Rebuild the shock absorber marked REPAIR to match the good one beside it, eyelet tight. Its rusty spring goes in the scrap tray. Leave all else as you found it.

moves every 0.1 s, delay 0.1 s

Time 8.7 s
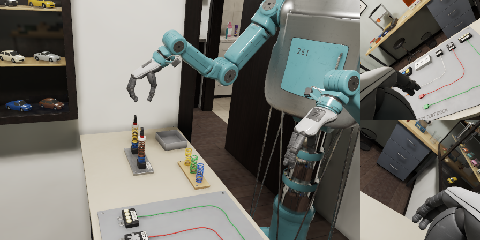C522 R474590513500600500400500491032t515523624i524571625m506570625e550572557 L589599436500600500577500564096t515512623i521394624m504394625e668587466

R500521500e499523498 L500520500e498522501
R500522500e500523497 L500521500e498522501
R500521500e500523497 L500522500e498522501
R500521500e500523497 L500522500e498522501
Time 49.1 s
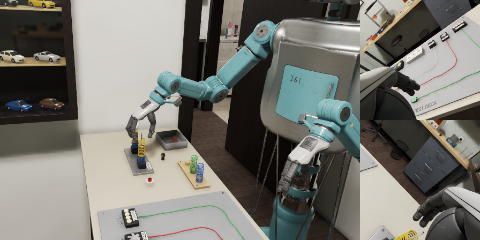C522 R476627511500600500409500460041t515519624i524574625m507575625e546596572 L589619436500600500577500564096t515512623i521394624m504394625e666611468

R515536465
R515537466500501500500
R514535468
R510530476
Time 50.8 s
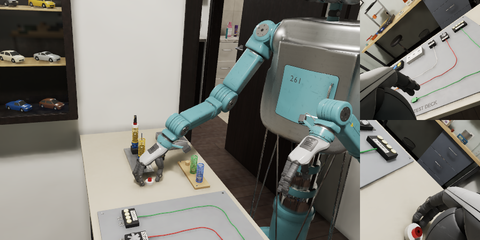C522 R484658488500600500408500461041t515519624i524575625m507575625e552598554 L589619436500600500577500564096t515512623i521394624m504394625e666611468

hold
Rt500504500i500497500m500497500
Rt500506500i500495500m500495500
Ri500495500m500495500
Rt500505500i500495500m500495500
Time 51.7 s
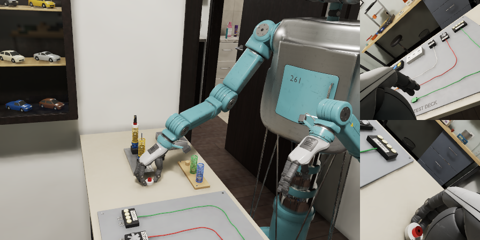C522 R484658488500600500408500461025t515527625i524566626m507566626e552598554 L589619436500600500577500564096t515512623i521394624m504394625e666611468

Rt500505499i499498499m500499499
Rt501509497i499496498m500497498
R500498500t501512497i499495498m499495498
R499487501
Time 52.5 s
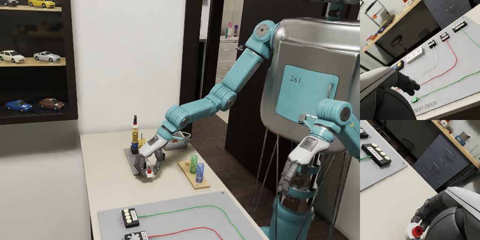C522 R483648491500600500408500461022t515528624i524566626m506565625e551598558 L589619436500600500577500564096t515512623i521394624m504394625e666611468

R488457526
R488457527
R488457527
R487458527
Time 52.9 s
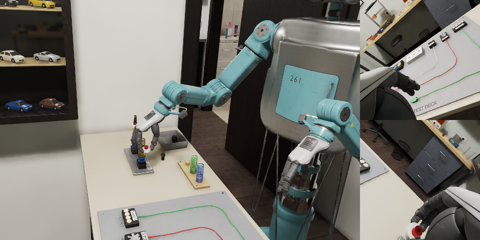C522 R479629502500600500408500461022t515528624i524565626m506565625e547596567 L589619436500600500577500564096t515512623i521394624m504394625e666611468

R488463526
R491485520
R495507512
R498512505
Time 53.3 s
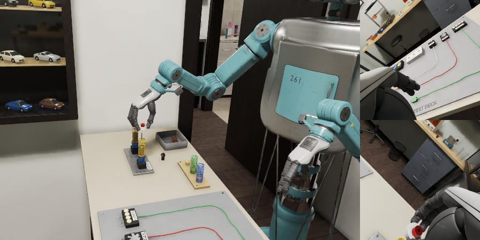C522 R475616512500600500408500461022t515528624i524565626m506565625e542593573 L589619436500600500577500564096t515512623i521394624m504394625e666611468

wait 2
R500500500
hold
R500502500
R500504500
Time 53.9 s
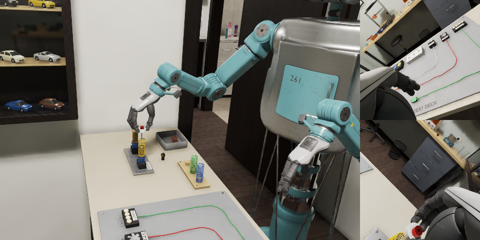C522 R474619514500600500408500461022t515528624i524565626m506565625e543593574 L589619436500600500577500564096t515512623i521394624m504394625e666611468

R500504500t500510498
R500504500
hold
hold
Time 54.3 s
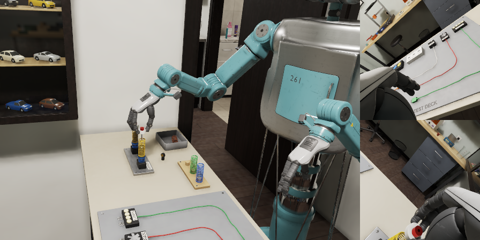C522 R474620514500600500408500461022t515528624i524565626m506565625e543594574 L589619436500600500577500564096t515512623i521394624m504394625e666611468

hold
R500505500
R500509500
R500511500
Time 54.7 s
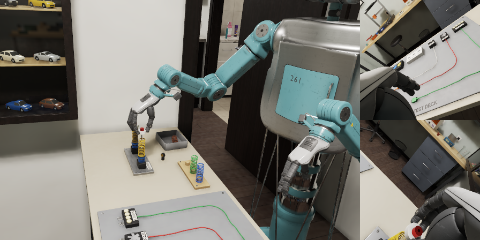C522 R474621514500600500408500461022t515528624i524565626m506565625e544594574 L589619436500600500577500564096t515512623i521394624m504394625e666611468

R500510500
R500510500
R500510500
hold
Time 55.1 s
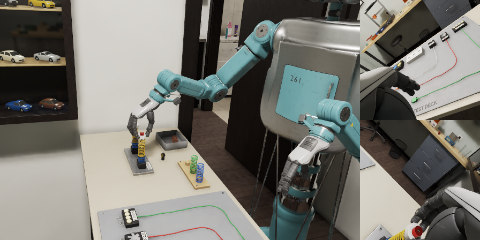C522 R474626514501600500408501461022t515528624i524565626m506565625e545595574 L589619436500600500577500564096t515512623i521394624m504394625e666611468

R500502500
hold
hold
R500500500500499500500t500505499i499497499m500498500
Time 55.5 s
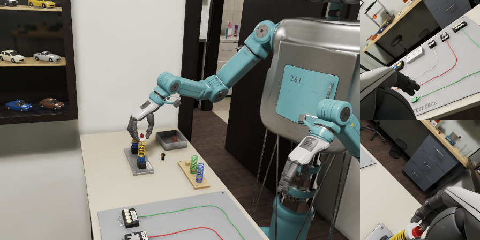C522 R474627514500600500408500461022t515528624i524565626m506565625e545595575 L589619436500600500577500564096t515512623i521394624m504394625e666611468

R500500500500498500500t501500500i500499500m500499500
Rt500499500i500501500m500501500
Rt500499500i500502500m500502500
Rt500498500i500503500m500503500
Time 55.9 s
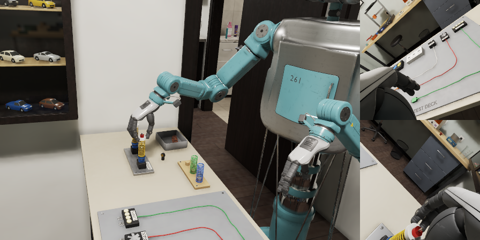C522 R474627514500600500409500460024t515526625i524566626m506565625e545595575 L589619436500600500577500564096t515512623i521394624m504394625e666611468

Rt500497500i500503500m500503500
Rt500494500i500506500m500505500
R500498500t500496500m500505500
R500487500
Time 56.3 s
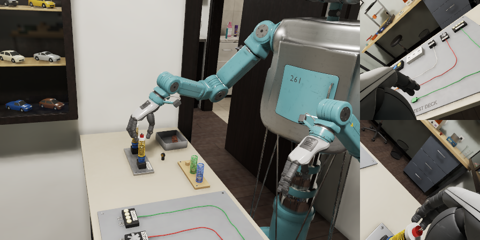C522 R474627514500600500409500460032t515523625i524570626m506569625e545595575 L589619436500600500577500564096t515512623i521394624m504394625e666611468

R502475502i499500500
R512474512500498500500
R522482524500496500500
R529501532500495500500e516505541
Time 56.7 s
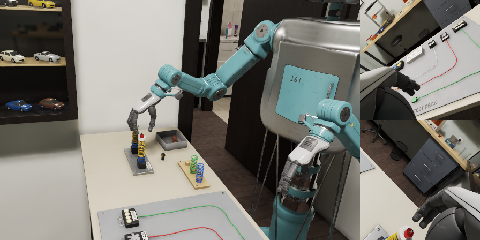C522 R476619515500600500409500459037t515521625i524573626m506573625e544594577 L589619436500600500577500564096t515512623i521394624m504394625e666611468

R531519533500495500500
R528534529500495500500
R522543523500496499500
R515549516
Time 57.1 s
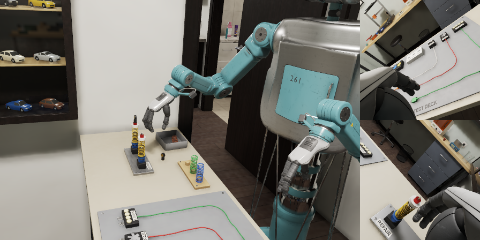C522 R489625528499600500412499452037t515521625i523572626m506573625e555597594 L589619436500600500577500564096t515512623i521394624m504394625e666611468

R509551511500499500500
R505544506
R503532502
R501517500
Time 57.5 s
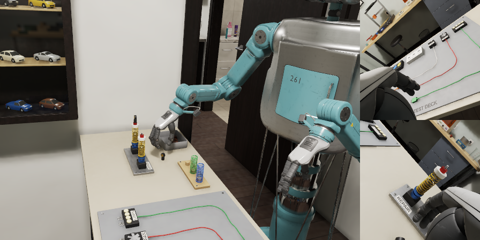C522 R494645533500600500413500450037t515521625i523572626m506573625e565600599 L589619436500600500577500564096t515512623i521394624m504394625e666611468

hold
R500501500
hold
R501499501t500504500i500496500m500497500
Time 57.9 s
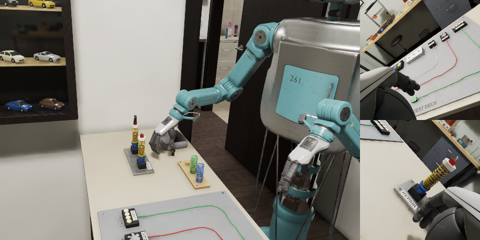C522 R494650533500600500413500450037t515521625i523572626m506573625e566601598 L589619436500600500577500564096t515512623i521394624m504394625e666611468

R504494504500498500500t501504499i500498499m500499499
R509489509500497500500t501508499i500496499m500497499
R516492518500495500500t500501500i500499500m501500500
R522498523500494500500t500503500i500498500m500498500
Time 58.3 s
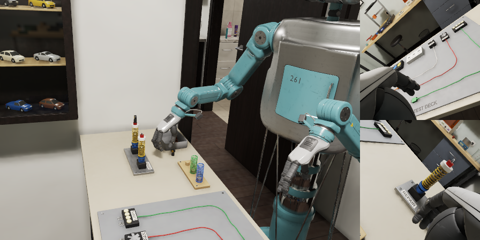C522 R497647536500600500415500447028t515527624i523569625m506570625e567600601 L589619436500600500577500564096t515512623i521394624m504394625e666611468

R519505519500495500500t500498500i500500501
R511510512t500501500i500499500m500499500
R504508505501499499500t500498500i501500500m500499500
hold
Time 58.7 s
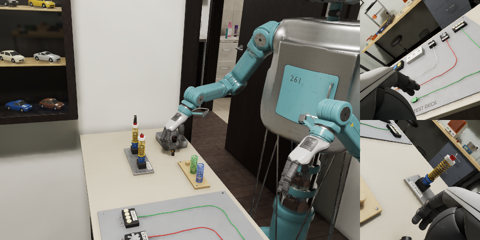C522 R504649543500600500418500443027t515526624i523568625m506569625e572597610 L589619436500600500577500564096t515512623i521394624m504394625e666611468

Rt500499500
hold
R500501501i499500500
R501505502
R502510504
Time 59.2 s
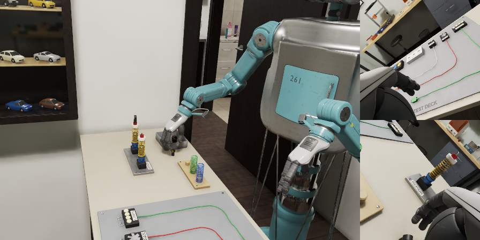C522 R504650543500600500418501442028t515525624i524568625m506569625e572596610 L589619436500600500577500564096t515512623i521394624m504394625e666611468

R502514503
R500516501
R500514499
R500510499
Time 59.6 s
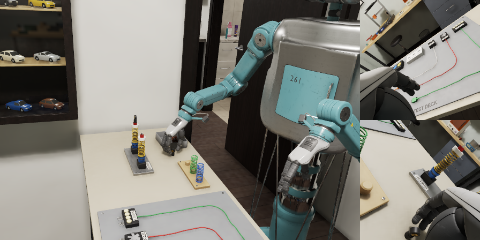C522 R505656544501600500418501442028t515525624i523568625m506569625e574597610 L589619436500600500577500564096t515512623i521394624m504394625e666611468

R500505500
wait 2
Rt500502500i500498500m500498500
Rt500504500i500495500m500496500
Rt500504500
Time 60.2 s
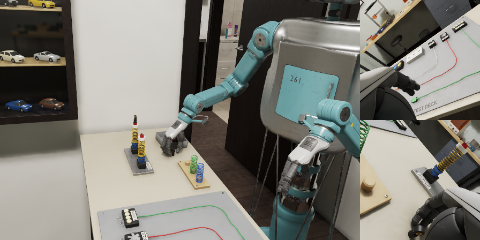C522 R505658544501600500418501442027t515526624i523568625m506568625e574598609 L589619436500600500577500564096t515512623i521394624m504394625e666611468

Rt500504500i500495500m500496500
Rt500503500i500495500m500496500
Rt500503500i500495500m500496500
Rt500503500i500495500m500496500
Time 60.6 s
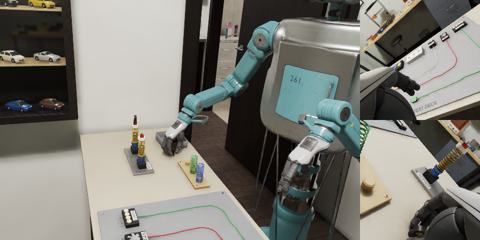C522 R505658544501600500418501442017t515530624i523561625m506563625e574598609 L589619436500600500577500564096t515512623i521394624m504394625e666611468

Rt500504500i500495500m500496500
Ri500495500m500496500
Rt500504500i500494500m500496500
Rt500499500i500499499m500496500
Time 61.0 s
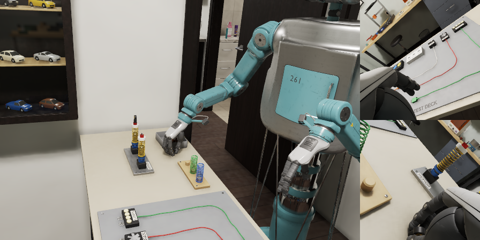C522 R505658544501600500418501442008t516534624i524556626m506558625e574598609 L589619436500600500577500564096t515512623i521394624m504394625e666611468

Ri500500499m500496500
Rt500503499i500497499m501500500
Rt500508498i499495499m500500499
R500498500500499500500t500509498i499495499
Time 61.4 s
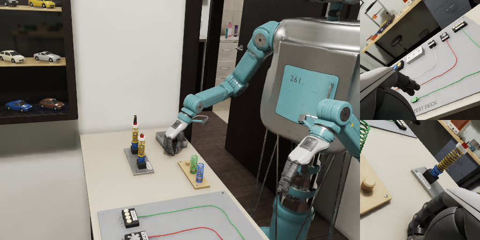C522 R505658544501600500418501442007t515533624i524554625m506555625e574598609 L589619436500600500577500564096t515512623i521394624m504394625e666611468

R497488497500497500500m500498499
R492477492500495500500t501507498i499495498m500497498
R485469484499489500500
R479465477499484500500t502507498
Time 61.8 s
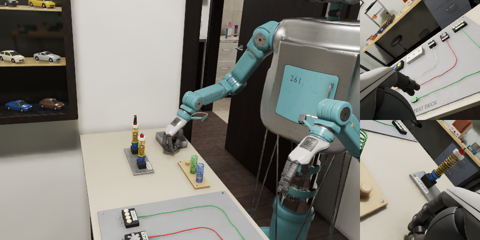C522 R503653542500600501421501439004t515536624i524553626m507556625e571596610 L589619436500600500577500564096t515512623i521394624m504394625e666611468

R476463474500482500500t502508498
R475463474500482500500
R475463474500481500500i498495499
R475463474500481500500
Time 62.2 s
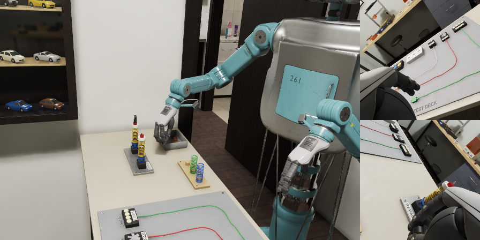C522 R493638532500600500438500421004t515535624i524553625m506556624e553589607 L589619436500600500577500564096t515512623i521394624m504394625e666611468

R475463474499482500500
R476464474499482500500t502508497i499493497
R476466474500481500500t502510497m500496499
R477471475500482500500
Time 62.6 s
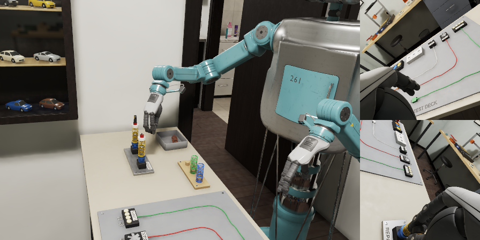C522 R482622522500600500462500407004t515535624i524553626m506556624e538582596 L589619436500600500577500564096t515512623i521394624m504394625e666611468

R483490482499488500500i498494498
R491509490499493500500
R496512496
hold
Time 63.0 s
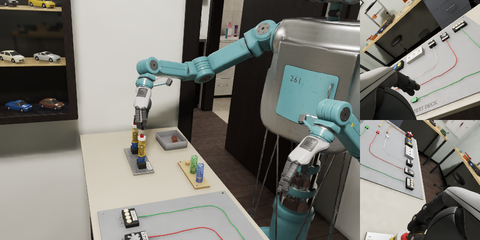C522 R475617514501600500481500402003t515536624i525552626m507556625e530578583 L589619436500600500577500564096t515512623i521394624m504394625e666611468

R500501500501500501500
hold
hold
R499501500496500496500
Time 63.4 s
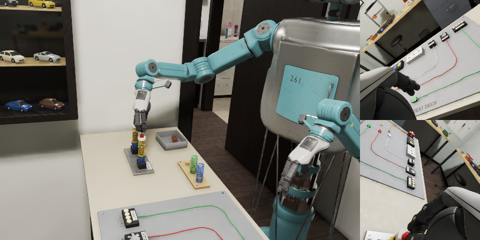C522 R474619514500600500482500402003t515536624i524552626m507556625e530578583 L589619436500600500577500564096t515512623i521394624m504394625e666611468

R498502499494500492500
R499503499496500493500
R499504499
hold
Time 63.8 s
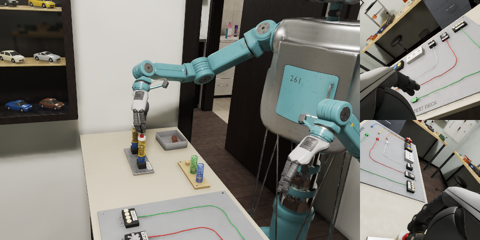C522 R474619514508600495482496402003t515536624i524552626m507556625e530578581 L589619436500600500577500564096t515512623i521394624m504394625e666611468

hold
hold
R500502500
R500503501500502500500t503510497i498493497m499496498
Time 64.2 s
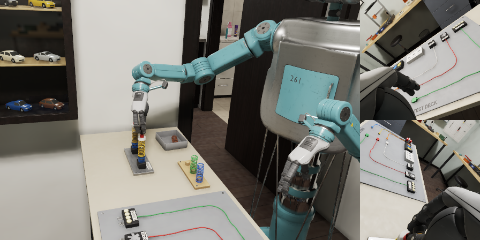C522 R474620513508600495482496402003t515536624i524552626m507556625e530578580 L589619436500600500577500564096t515512623i521394624m504394625e666611468

R500502501500508500500
R500500500500515501500
R500500500500519501500
R499500501499520500500
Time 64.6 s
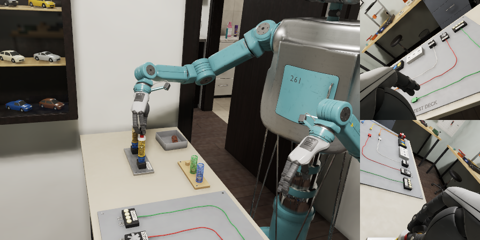C522 R474621513506600494467496406003t516536624i525552626m506555624e533581584 L589619436500600500577500564096t515512623i521394624m504394625e666611468

R499500501499520500500
R500500500500519500500
R500500500500519500500
R499501500500520500500e508510500
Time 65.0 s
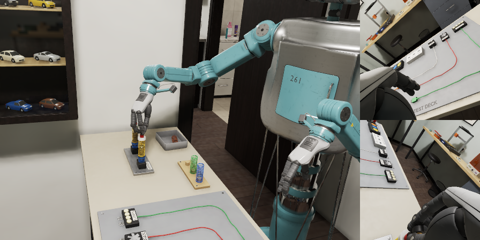C522 R474621513505600492444496417003t516536624i525552626m506555624e535583587 L589619436500600500577500564096t515512623i521394624m504394625e666611468

R500501500500520500500
R500500500500519500500t501510497i497492497m500498499
R500500500500519500500
R499500500500520500500
